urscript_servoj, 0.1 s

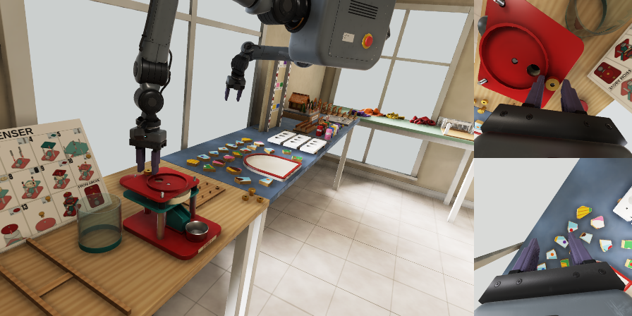R joints 65 -5 -65 46 -72 -54 -43, 626 27 280, 36 -10 -93, -25 -97 0, 57. L joints -1 105 -90 100 1 5 50, 26 639 172, -2 -1 -100, 65 76 -2, 35. Torso joints 769. Base. Camera -811 861 550, 79 -50 -35, -49 -86 12
servoj([1.1299, -0.0932, -1.1388, 0.8013, -1.2488, -0.9505, -0.7524]) # right
rq_move(100) # right
servoj([-0.0252, 1.8286, -1.5784, 1.7524, 0.0116, 0.0822, 0.8641]) # left
rq_move(161) # left
set_torso([0.769])
set_base([0.000, 0.000, 0.0000])

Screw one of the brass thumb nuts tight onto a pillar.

servoj([1.1305, -0.0935, -1.1382, 0.8014, -1.2502, -0.9511, -0.7515]) # right
servoj([0.0676, 1.8303, -1.6495, 1.7510, -0.0075, 0.0873, 1.3380]) # left
